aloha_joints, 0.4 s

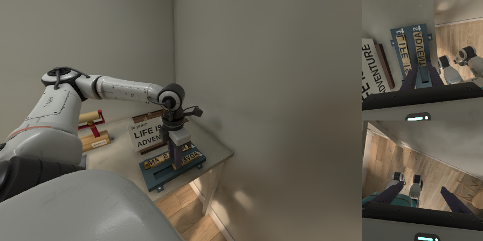R joints 135 51 -94 128 -48 97 -101, 273 -182 226, 0 0 -100, 0 -100 0, 128. L joints 124 73 -120 131 -81 86 -138, 331 296 65, 0 0 -100, -24 -97 0, 36. Torso joints 244. Base. Head 45 34. Camera 132 63 452, 58 59 -56, 71 -70 0
[2.168, 1.273, -2.090, 2.293, -1.411, 1.503, -2.412, 0.28, 2.359, 0.890, -1.643, 2.235, -0.844, 1.688, -1.770, 1.00, 0.244, 0.000, 0.000, 0.000, 0.791, 0.590]

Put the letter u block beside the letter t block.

[2.187, 1.271, -2.066, 2.286, -1.377, 1.533, -2.415, 0.30, 2.359, 0.890, -1.643, 2.235, -0.844, 1.688, -1.769, 1.00, 0.244, 0.000, 0.000, 0.000, 0.789, 0.589]
